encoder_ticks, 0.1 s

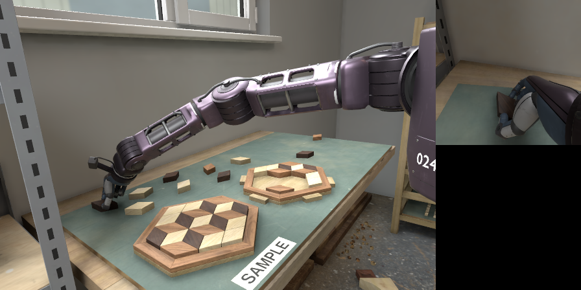R joints 84 42 -118 46 61 -42 116, 659 -452 23, 41 10 -91, 24 -97 0, 21, tips 13 16 91, 14 61 91, 5 37 59, -8 34 53, -18 33 47. Torso joints 594. Base. Camera 450 285 359, -14 -96 -26, -99 16 -5
3004,2530,701,2577,2746,1566,3370,21,13,16,91,14,61,91,5,37,59,-8,34,53,-18,33,47,594,0,0,2048

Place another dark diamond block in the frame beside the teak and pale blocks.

3028,2549,705,2608,2744,1554,3354,6,14,23,89,15,54,89,5,37,57,-8,34,51,-18,33,46,594,0,0,2048
